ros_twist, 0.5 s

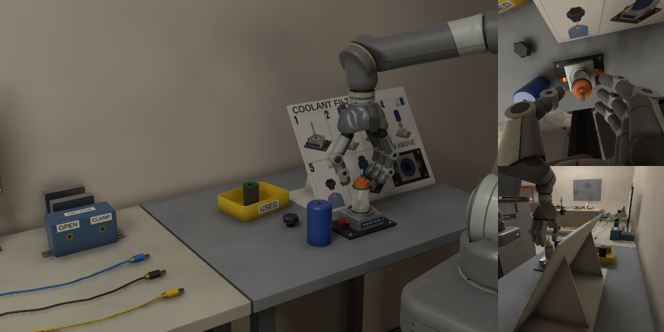R 513 -193 136, -1 -2 -100, -40 -92 2, 59, tips 0 -42 176, 30 40 178, 0 40 178, -30 40 178. Camera -318 885 607, 72 -62 -31, -66 -75 -3

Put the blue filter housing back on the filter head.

twist: {linear: {x: 0.004, y: 0.126, z: 0.099}, angular: {x: -0.05, y: -0.37, z: 0.28}}
gripper: {position: 0.074}
thumb: {thumb_x: 0.000, thumb_y: 0.000, thumb_z: 0.000}
index: {index_x: 0.000, index_y: 0.000, index_z: 0.000}
middle: {middle_x: 0.000, middle_y: 0.000, middle_z: 0.000}
ring: {ring_x: 0.000, ring_y: 0.000, ring_z: 0.000}
